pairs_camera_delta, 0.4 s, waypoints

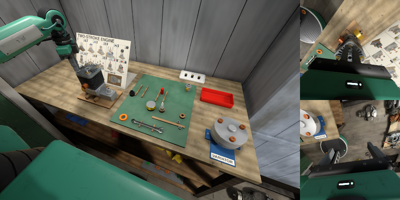R 521 142 269, 0 69 73, 93 27 -26, 110. L -373 -164 613, 0 69 72, -25 -70 67, 12. Base. Head 22 46. Camera 548, 0 -69 -73

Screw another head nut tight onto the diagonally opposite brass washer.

R: position x=+1 y=+0 z=+0 rotation rx=+0.1 ry=+0.0 rz=+0.0 | L: position x=+0 y=+0 z=+0 rotation rx=-0.1 ry=+7.6 rz=+8.0 grip=-12 | base forward=+0 left=-1 turn_left=+0.0 | head pan=-0.1 tilt=+0.0
